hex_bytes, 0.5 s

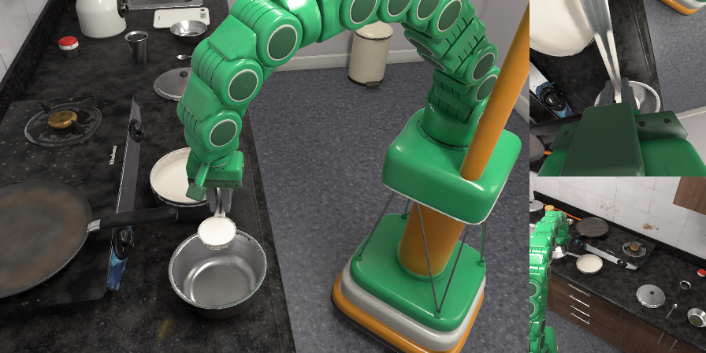R -85 617 586, 1 100 8, 100 -1 -7, 16. Camera 750, 0 68 73, 100 0 0

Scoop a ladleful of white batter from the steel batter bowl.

5B88F985F90099380EFFF
